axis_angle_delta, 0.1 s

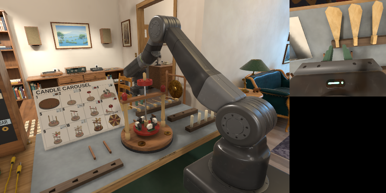R 728 -25 960, 10 0 -100, 0 -100 0, 30. Base. Camera -129 443 1319, 82 -49 -31, -53 -85 -4

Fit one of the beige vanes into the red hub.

position: 0.1 0.1 -0.8; rotation: 0.00 -0.67 0.74 0.7
base: 0.0 0.0 0.0
